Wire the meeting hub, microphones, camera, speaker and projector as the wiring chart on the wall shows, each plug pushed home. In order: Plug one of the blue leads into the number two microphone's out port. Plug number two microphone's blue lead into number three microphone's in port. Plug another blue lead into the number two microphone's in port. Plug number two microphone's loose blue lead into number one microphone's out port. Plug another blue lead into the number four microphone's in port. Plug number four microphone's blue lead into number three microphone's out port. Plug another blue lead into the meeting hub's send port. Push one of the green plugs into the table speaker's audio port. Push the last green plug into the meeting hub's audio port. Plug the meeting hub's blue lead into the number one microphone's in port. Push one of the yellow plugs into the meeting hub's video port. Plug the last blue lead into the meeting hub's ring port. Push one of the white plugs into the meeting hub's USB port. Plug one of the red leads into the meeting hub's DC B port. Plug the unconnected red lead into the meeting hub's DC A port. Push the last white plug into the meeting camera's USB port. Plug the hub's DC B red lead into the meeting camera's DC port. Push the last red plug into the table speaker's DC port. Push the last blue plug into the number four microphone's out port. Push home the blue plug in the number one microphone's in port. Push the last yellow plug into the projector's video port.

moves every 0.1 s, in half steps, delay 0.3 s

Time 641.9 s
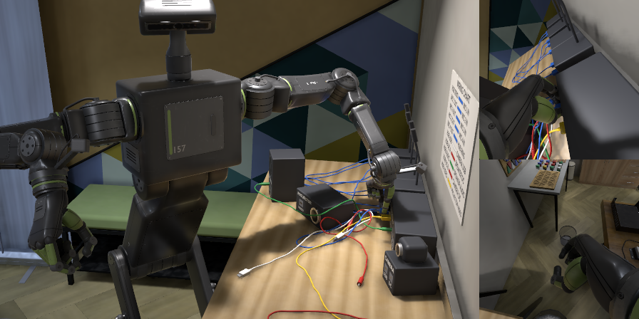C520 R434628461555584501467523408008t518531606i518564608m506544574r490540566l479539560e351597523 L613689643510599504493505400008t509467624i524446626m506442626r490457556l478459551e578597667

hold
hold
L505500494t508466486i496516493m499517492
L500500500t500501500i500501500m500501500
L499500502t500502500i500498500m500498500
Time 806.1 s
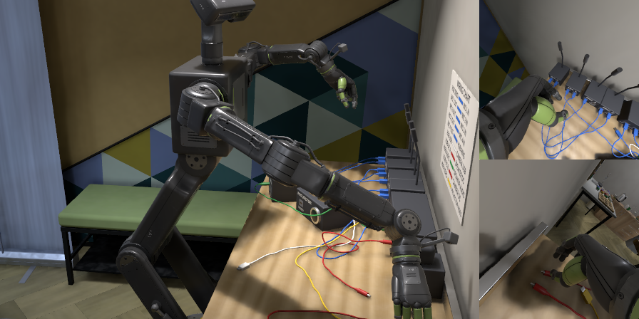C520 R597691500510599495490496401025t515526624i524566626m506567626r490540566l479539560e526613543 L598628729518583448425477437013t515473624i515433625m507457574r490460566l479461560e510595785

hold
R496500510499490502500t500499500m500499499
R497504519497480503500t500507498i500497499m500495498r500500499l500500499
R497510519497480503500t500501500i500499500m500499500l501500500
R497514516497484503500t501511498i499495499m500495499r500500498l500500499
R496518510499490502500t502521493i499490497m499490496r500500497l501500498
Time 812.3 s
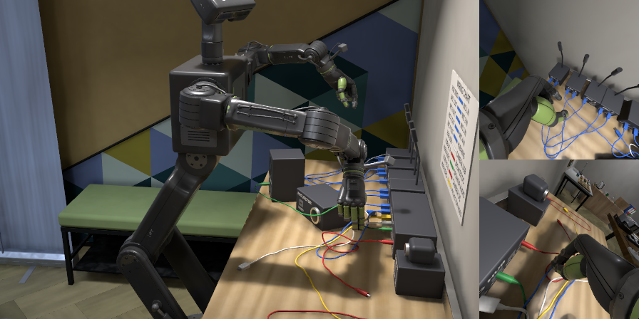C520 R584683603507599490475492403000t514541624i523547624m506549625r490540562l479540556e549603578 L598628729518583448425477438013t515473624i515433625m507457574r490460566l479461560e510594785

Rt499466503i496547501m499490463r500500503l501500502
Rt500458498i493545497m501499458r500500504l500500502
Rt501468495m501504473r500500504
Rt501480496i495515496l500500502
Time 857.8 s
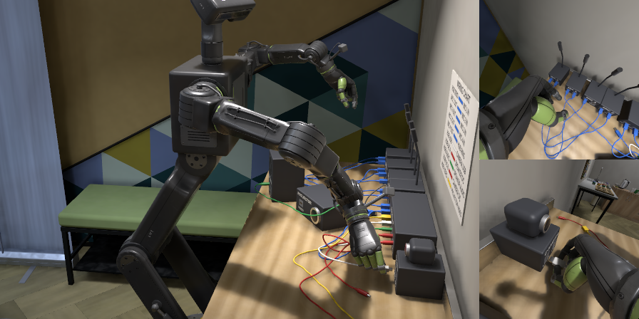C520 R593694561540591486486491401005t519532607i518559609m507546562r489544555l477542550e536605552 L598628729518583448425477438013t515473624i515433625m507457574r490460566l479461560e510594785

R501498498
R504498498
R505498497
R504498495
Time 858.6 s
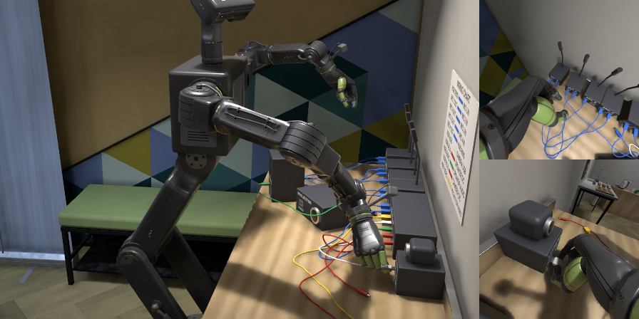C520 R595694561540591486486491401005t518532607i518559609m507546562r490543556l478541551e536605553 L598628729518583448425477438013t515473624i515433625m507457574r490460566l479461560e510594785

Rt504529479i507472477
Rt504530478i507471476
hold
Ri507471475
hold
R508496497
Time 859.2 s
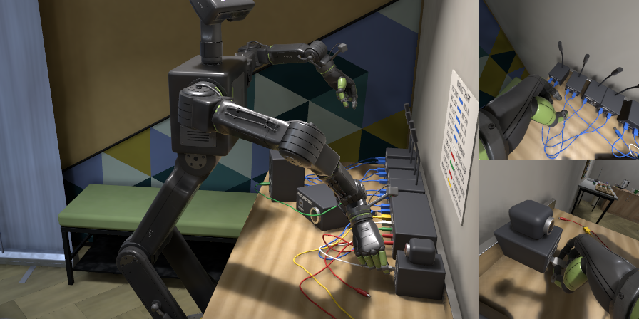C520 R595694561540591486486491401005t518533607i518560609m507546562r490543556l478541551e536605553 L598628729518583448425477438013t515473624i515433625m507457574r490460566l479461560e510594785

hold
R501494498
R496492502
R490492505
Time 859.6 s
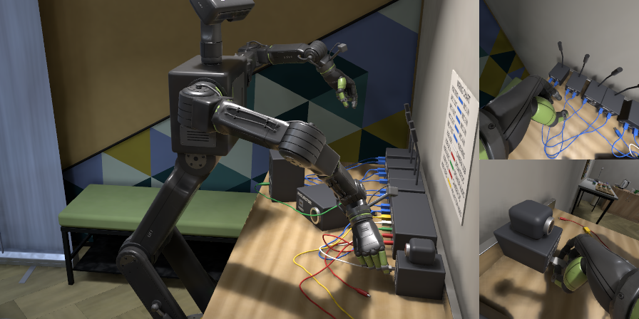C520 R595694561540591486485491401005t518533607i518560609m507546562r490543556l478541551e536605553 L598628729518583448425477438013t515473624i515433625m507457574r490460566l479461560e510594785

R485494505t503527480i507472477
Rt502524483i505474480m500500499r500501499l500501499
R494496500t502520487i505478485m500500498r500501498
Rt501516490i504481488
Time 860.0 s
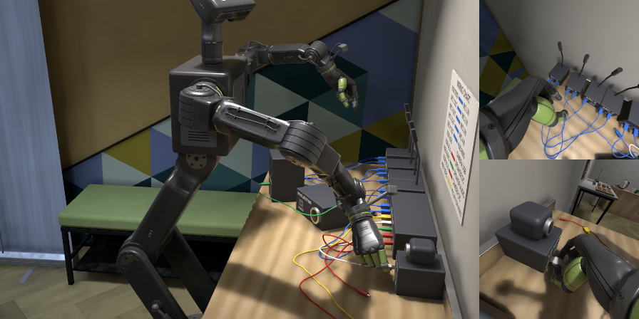C520 R594693561540591486486491401005t519533607i518560609m507546562r490543556l478541551e536605553 L598629729518583448425477437013t515473624i515433625m507457574r490460566l479461560e510594785

Rt500514491i503483489r500500499
Ri504483490m500500501l501500501
hold
Rr500500501
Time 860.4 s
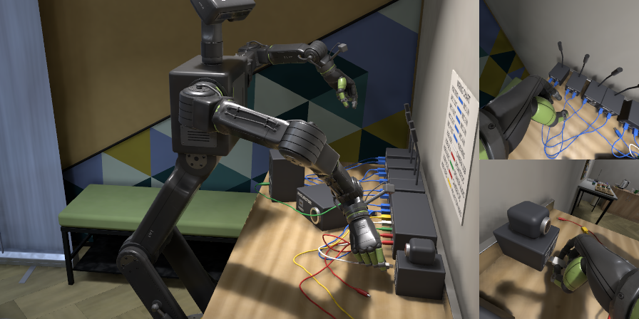C520 R593692562540591486486491401005t519533607i518560609m507546561r490544554l477542549e536604552 L598628729518583448425477437013t515473624i515433625m507457574r490460566l479461560e510594785

hold
hold
R501498496
R504498495
R507498495
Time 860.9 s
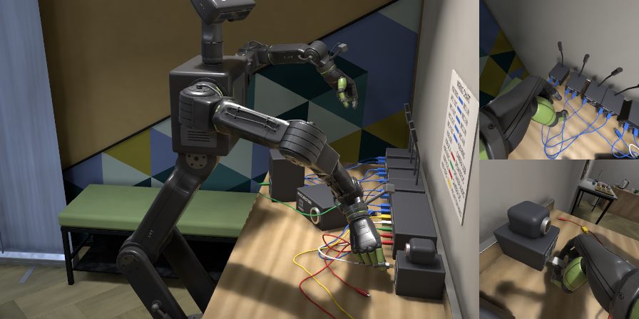C520 R593692562540591486486491401005t519532607i518559609m507546562r490544555l478542550e536604552 L598628729518583448425477438013t515473624i515433625m507457574r490460566l479461560e510594785

R505498497
R505498497
R505498497
R505496497t501516491i504482489m500499501
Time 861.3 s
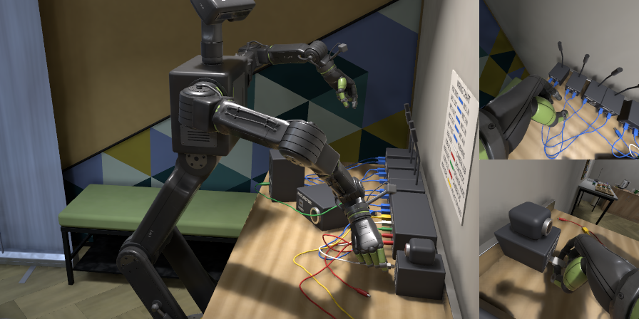C520 R594692561540591486486491401005t519532607i518559609m507546562r490544555l478542550e536604553 L598628729518583448425477438013t515473624i515433625m507457574r490460566l479461560e510594785

R505496497t502519489i505480486
R505496497t502522486i505477483
Rt503525484i506475481
Rt504527481i507473478
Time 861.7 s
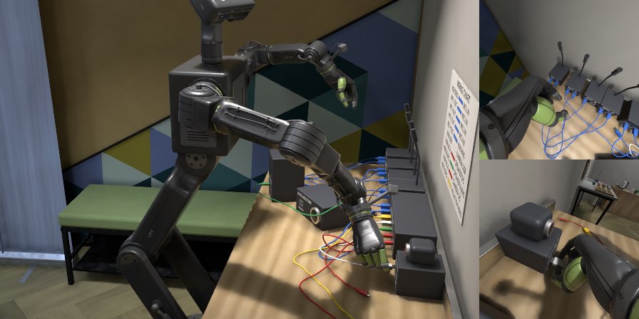C520 R595692561540591486486491401005t518532607i518560609m507545562r490544555l478542550e536605553 L598628729518583448425477438013t515473624i515433625m507457574r490460566l479461560e510594785

Rt505529478i507471475
hold
hold
Rt505529479
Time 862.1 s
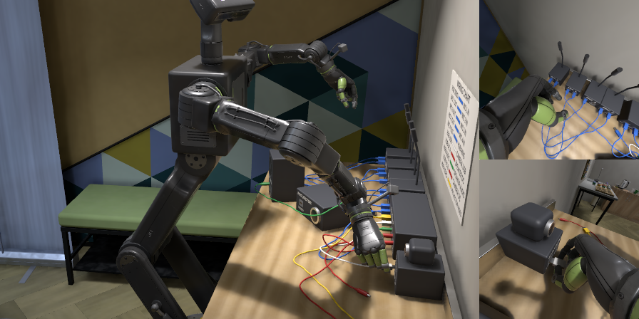C520 R595692561540591486486492401005t517533607i518560609m507545563r490544555l478542550e536605553 L598628729518583448425477438013t515473624i515433625m507457574r490460566l479461560e510594785

hold
hold
hold
R498496499
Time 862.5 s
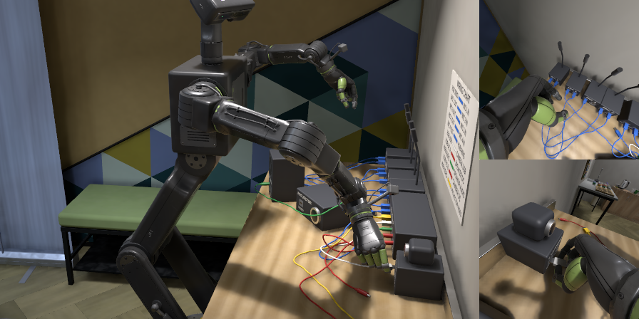C520 R595693561540591486486491401004t516534607i518561609m507545563r490544555l478542550e536605553 L598628729518583448425477438013t515473624i515433625m507457574r490460566l479461560e510594785

R490498499500504500500
R484500500
R482502500500504500500t505525483i506472478m500501499
Rt505521486i506475482m500501498r500501498l500500499
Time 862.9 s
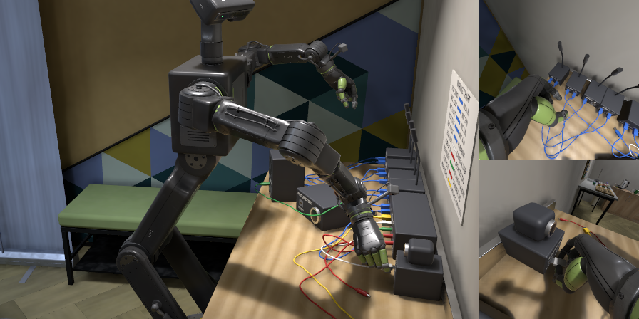C520 R595692561540591486486492401004t516534607i518561609m507545563r490544555l478542550e536605553 L598628729518583448425477438013t515473624i515433625m507457574r490460566l479461560e510594785

Rt504517489i504479485
Rt502513492i503483489r500500499
Rt501514492
hold
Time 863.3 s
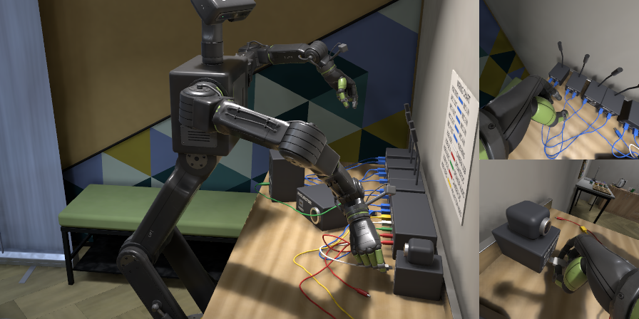C520 R592693561539591485483491402004t518533607i518560609m507546562r490544555l478542550e536605552 L598628729518583448425477437013t515473624i515433625m507457574r490460566l479461560e510594785

Rm500500501r500500501l501500501
hold
hold
R500500497500504500500
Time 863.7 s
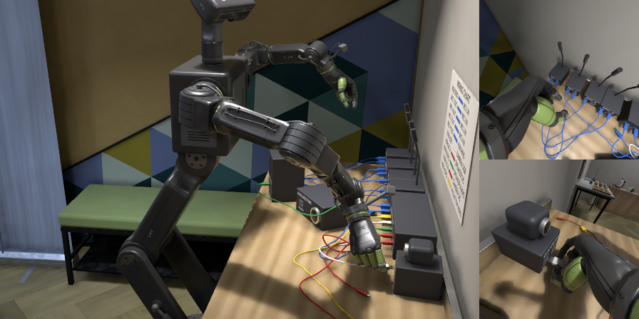C520 R592693561539591485483491402005t519532607i520559609m507546561r490544554l478542549e536605552 L598628729518583448425477437013t515473624i515433625m507457574r490460566l479461560e510594785

R504502495500506500500
R505500497
R505498497501502498500
R505498497
R505498497
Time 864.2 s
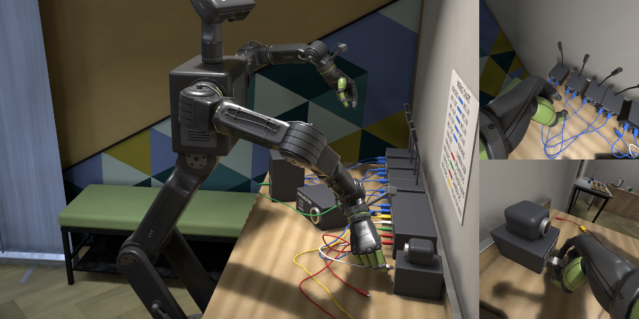C520 R593693560539591484481491402005t519532607i520559609m507546562r490544555l478542550e536606553 L598628729518583448425477438013t515473624i515433625m507457574r490460566l479461560e510594785

R507496495t502518490i502481487m500499501
Rt502521488i503479485
R507496495t503523485i504476482
Rt504526482i505474480
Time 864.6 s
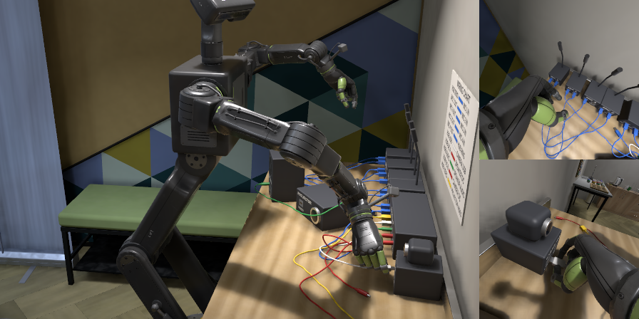C520 R594693560539591484480492402005t519532607i520559609m507546562r490544555l478542550e536606553 L598628729518583448425477438013t515473624i515433625m507457574r490460566l479461560e510594785

Rt505529479i507473477
Rt504530478i507472476
hold
hold
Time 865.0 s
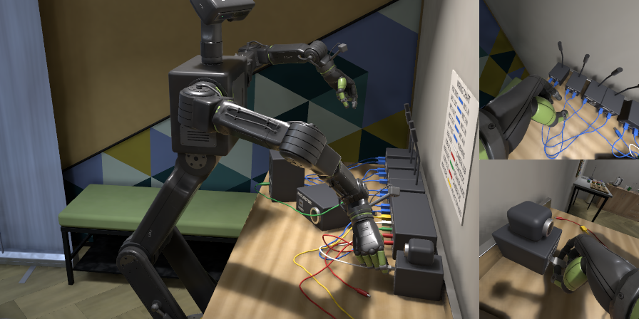C520 R594693560539591484480492402005t519532607i518559608m507545563r490544555l478542550e536606554 L598628729518583448425477438013t515473624i515433625m507457574r490460566l479461560e510594785

hold
hold
R499496502
R493496508
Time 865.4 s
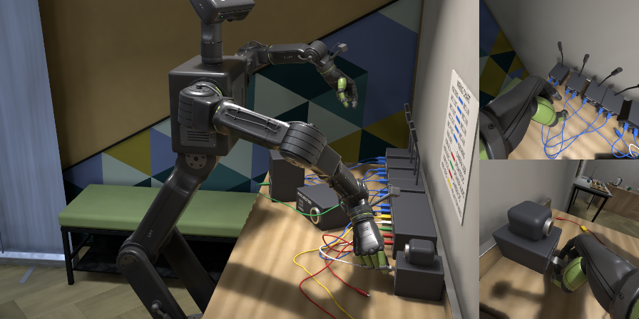C520 R594693560539591484480492402004t520533607i518560609m507545563r490544555l478542550e536606554 L598628729518583448425477438013t515473624i515433625m507457574r490460566l479461560e510594785

R489498509500498500500
R488500508t502526482i507473479m500501499
R489498504t501522485i506476483m500501498r499500499l500500499
Rt500518489i504480487r499501498
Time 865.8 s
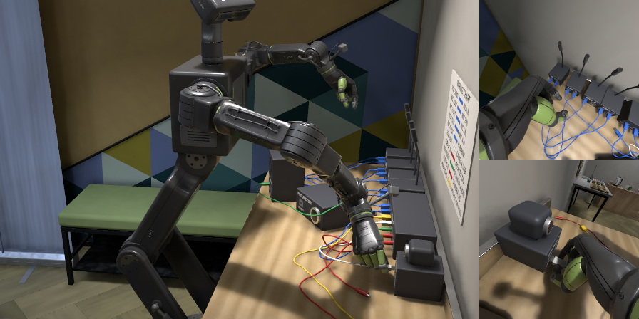C520 R594693561539591484480492402004t520533607i518560609m507545563r490544555l478542550e537606554 L598629729518583448425477437013t515473624i515433625m507457574r490460566l479461560e510594785

Rt500514492i504484490r500500499
hold
Rm500500501r500500501l500500501
hold
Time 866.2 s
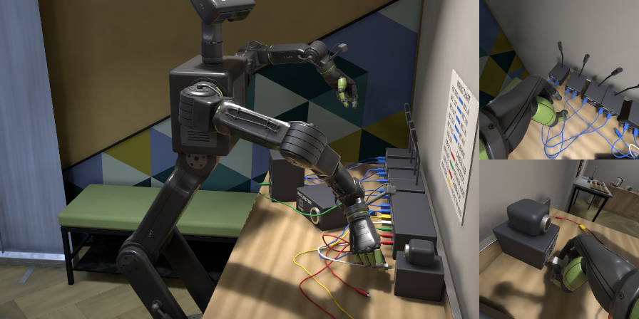C520 R592693562539591484481492402005t520533607i518560609m507546561r489544554l478542549e536606553 L598628729518583448425477437013t515473624i515433625m507457574r490460566l479461560e510594785

hold
R498498499497494500500
R501496498496488502500
R501496498496486502500
R500496497496490502500
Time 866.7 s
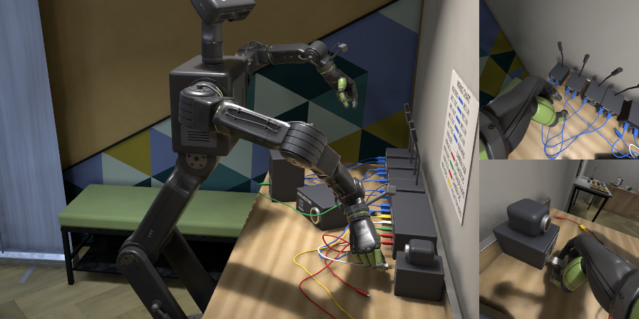C520 R592693562539591484481491402005t520532607i518559608m507546562r490544555l477542550e536606553 L598628729518583448425477438013t515473624i515433625m507457574r490460566l479461560e510594785

R500498497499494502500
hold
hold
hold
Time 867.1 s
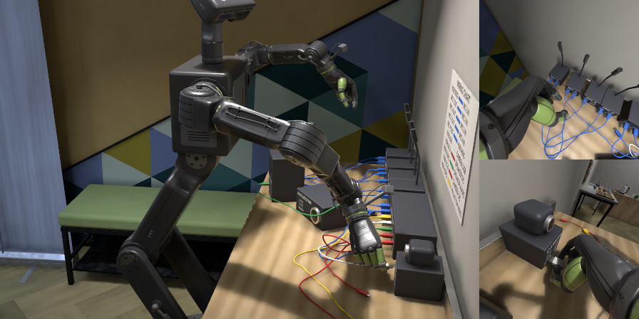C520 R593693562539591485489488401005t520532607i518559608m507546562r490544555l477542550e536605553 L598628729518583448425477438013t515473624i515433625m507457574r490460566l479461560e510594785

hold
R500498497t499515491m500499501r500499500
R501496496
R504496495
R505498497
R504498498
R504498498
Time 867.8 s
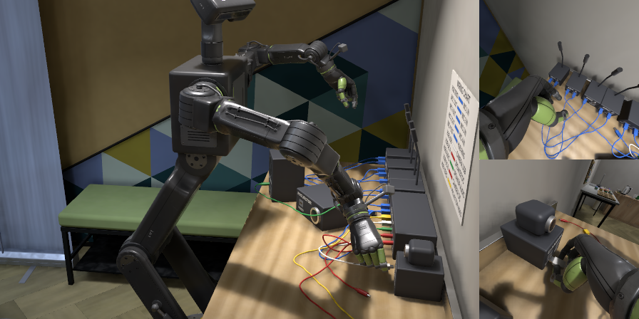C520 R594693561539591485490488401005t520532607i518559608m507545562r490543555l477542550e536605553 L598628729518583448425477438013t515473624i515433625m507457574r490460566l479461560e510594785

R505498497t499516491i504482489
R505498497t501519488i505480486
Rt501522486i505477484
Rt503525484i506475481
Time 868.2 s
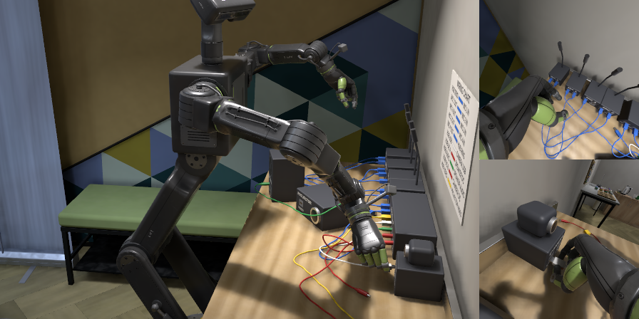C520 R595693561539591485490489401005t519532607i518559609m507545563r490543555l477542550e536605553 L598628729518583448425477438013t515473624i515433625m507457574r490460566l479461560e510594785

R504496498t504527481i507473478
Rt505529478i507471475
hold
hold
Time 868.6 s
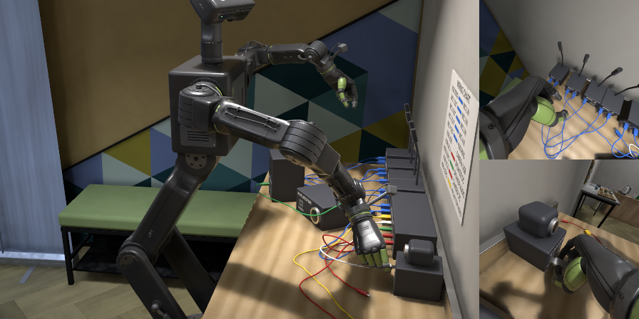C520 R595693561539591485490489401005t517532607i518560609m507545563r490543555l477542550e536605553 L598628729518583448425477438013t515473624i515433625m507457574r490460566l479461560e510594785

Rt506528479
hold
hold
hold
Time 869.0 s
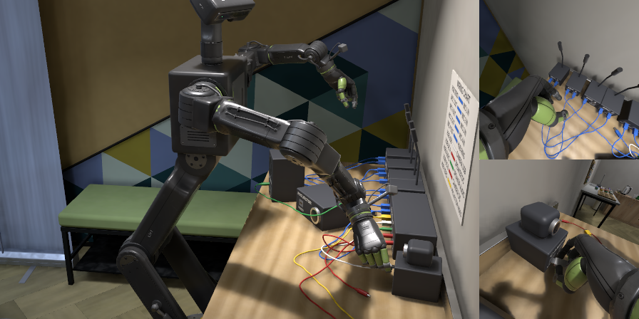C520 R595693561539591485490489401004t515534606i518561609m507545563r490543555l477542550e537605553 L598628729518583448425477438013t515473624i515433625m507457574r490460566l479461560e510594785

hold
hold
R503496497494500500500
R503492497489500501500
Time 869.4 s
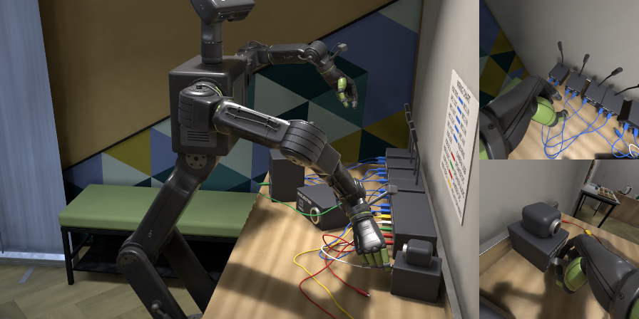C520 R595693561539591486490489401004t515534606i518561609m507545563r490543555l477542550e537605553 L598628729518583448425477438013t515473624i515433625m507457574r490460566l479461560e510594785

R504494495485500503500
R504496495485500503500
R503498497490500502500t508527480i508470474e502514507
R501498496494500500500
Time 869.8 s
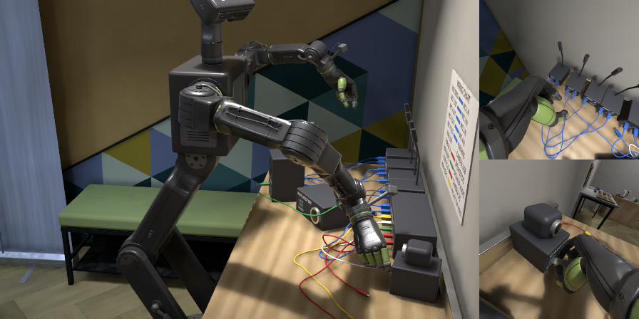C520 R595692561538591482490485402004t515534606i518561609m507545563r490543555l477542550e537605555 L598628729518583448425477437013t515473624i515433625m507457574r490460566l479461560e510594785

R501500496504500498500
R503498497514500496500
R503496497521502494500
R503496497521502494500
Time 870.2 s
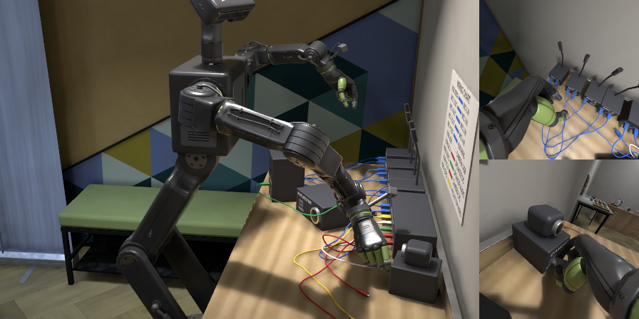C520 R595693561537590476491478403004t516534606i518561609m507545563r490543555l477542550e538607557 L598628729518583448425477437013t515473624i515433625m507457574r490460566l479461560e510595785

R503494497518500494500
R501494498514500496500
R503494497504500498500
R503496497494500500500
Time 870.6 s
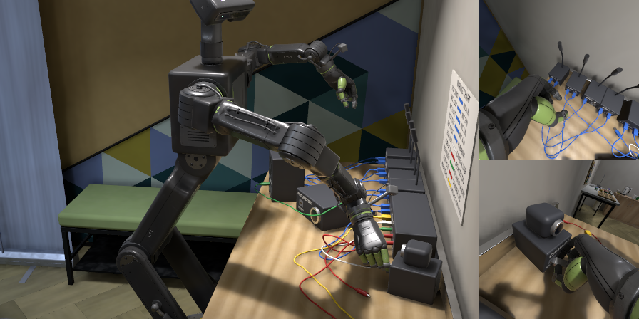C520 R596693561539591487490490401004t517534606i518561609m507545563r490543555l477542550e535606552 L598628729518583448425477438013t515473624i515433625m507457574r490460566l479461560e510595785

R502496494489500501500
R503496497489500501500
R503496497
R504496495497500500500
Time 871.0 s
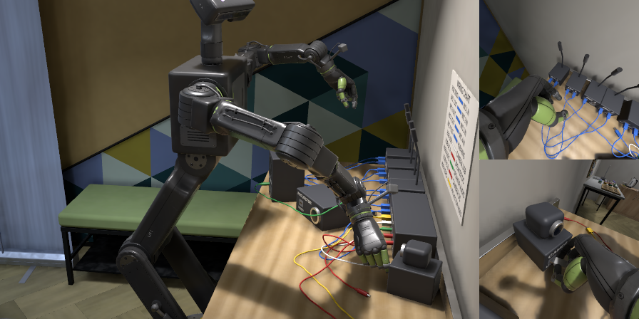C520 R595692561540591490490493401004t519534607i518561609m507545563r490543555l477542550e534606551 L598628729518583448425477438013t515473624i515433625m507457574r490460566l479461560e510595785

hold
hold
hold
hold
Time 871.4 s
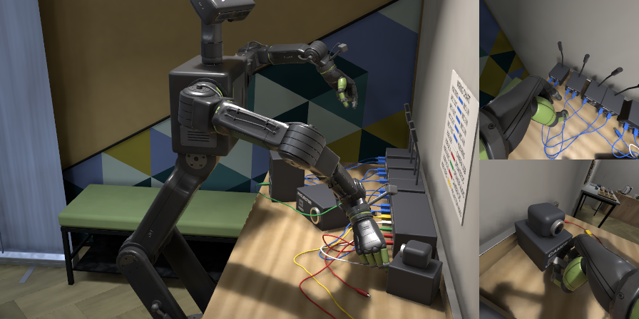C520 R595693561539591485490488401004t520534607i518560609m507545563r490543555l477542550e536606553 L598628729518583448425477438013t515473624i515433625m507457574r490460566l479461560e510595785

hold
R489496501
R476496503
R465498504
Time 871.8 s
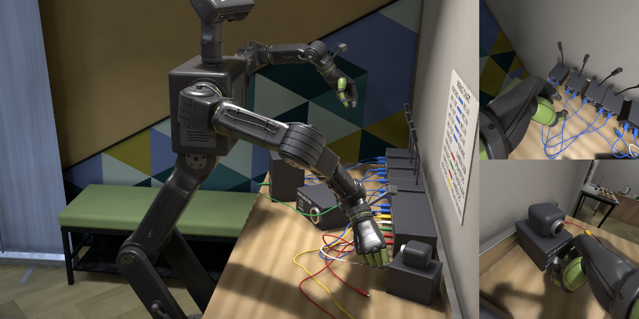C520 R595693561539591485490488401004t520534607i518560609m507545563r490543555l477542550e536606553 L598628729518583448425477438013t515473624i515433625m507457574r490460566l479461560e510595785

R461498506t502525483i507473478m500501499r500501500
R462500507t501521487i506476483m500501498r500501499l500500499
R468500507t500517490i505479486r500501498
R482500503t500513493i504483490r500501499
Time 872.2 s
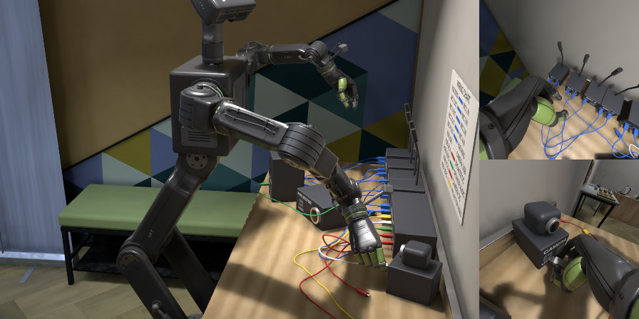C520 R592693562539591485490488401004t520534607i518560608m507545563r490543555l477542550e535606551 L598629729518583448425477437013t515473624i515433625m507457574r490460566l479461560e510595785

R493500499l501500500
Rm500500501r500500501l501500501
hold
hold
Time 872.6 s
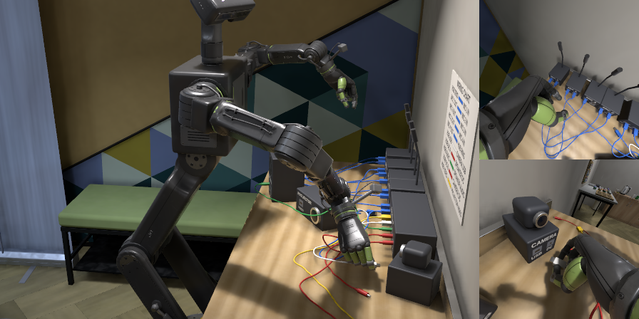C520 R586693563540591485490488401005t520532607i518559608m507546561r490544554l477542549e533606549 L598628729518583448425477437013t515473624i515433625m507457574r490460566l479461560e510595785

R497492485500504500500
R496488470497506500500
R497484461497506500500
R496486459496506502500
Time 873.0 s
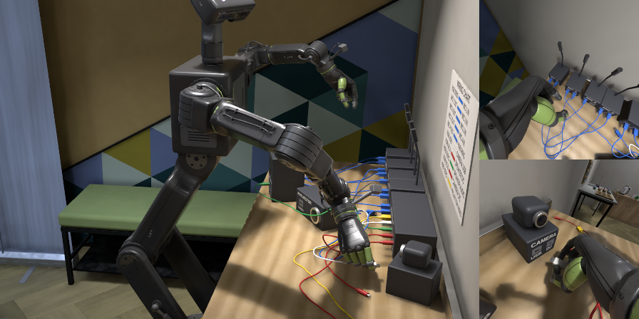C520 R586693563539591485490488401005t520532607i518559608m507546562r490544555l478542550e533606549 L598628729518583448425477438013t515473624i515433625m507457574r490460566l479461560e510595785

R502486462
R508490470497504500500
R511494481498502499500t499515492m500499501r500499500
R513498488
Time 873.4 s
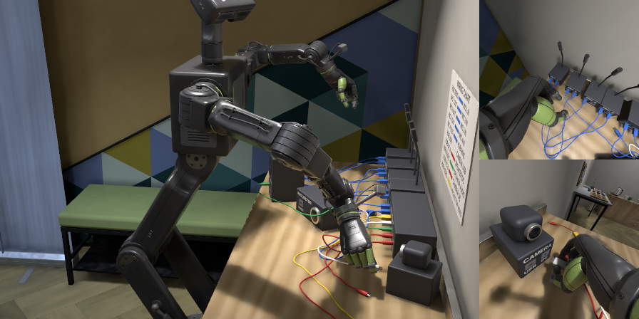C520 R585690555538591481486485402005t520532607i518559608m507546562r490544555l478542550e531604546 L598628729518583448425477438013t515473624i515433625m507457574r490460566l479461560e510595785

R515498492498496499500
R512498495500492500500
R514496493500490500500t501518489i504481487
R517496493501490498500t502521487i505479485
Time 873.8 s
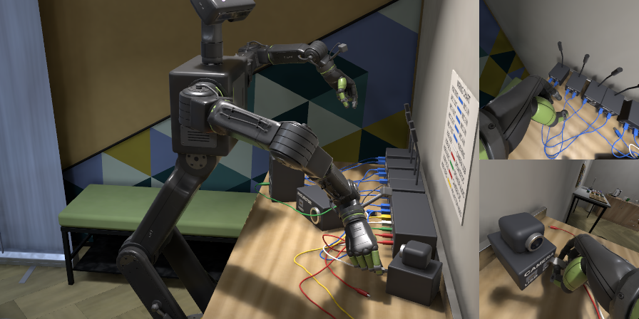C520 R588689551538590480485485402005t519532607i518559608m507545562r490543555l478542550e530603546 L598628729518583448425477438013t515473624i515433625m507457574r490460566l479461560e510595785

R521498494500490497500t503524485i506476482
R518498494500492500500t503526482i506474479
R517496496500494500500t504529479i507473477
R515496497t504530478i507472476
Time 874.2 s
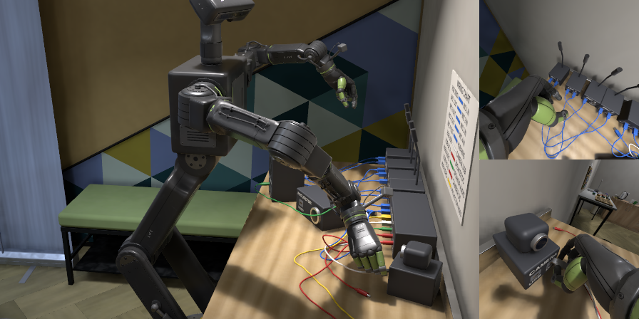C520 R590689550539590482491485402005t518532607i518559608m507545563r490543555l478542550e530603545 L598628729518583448425477438013t515473624i515433625m507457574r490460566l479461560e510595785

hold
hold
hold
hold
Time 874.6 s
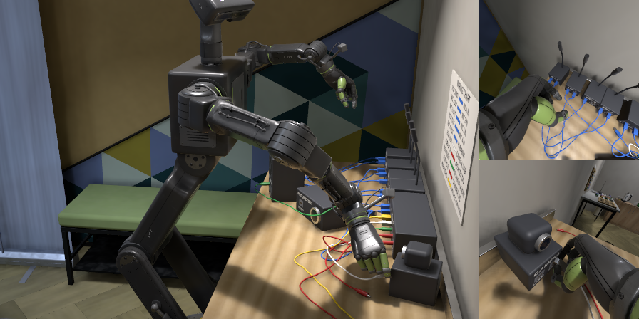C520 R592690549539590483494484401005t518533607i518560608m507545563r490543555l478542550e530603545 L598628729518583448425477438013t515473624i515433625m507457574r490460566l479461560e510595785

hold
hold
hold
hold
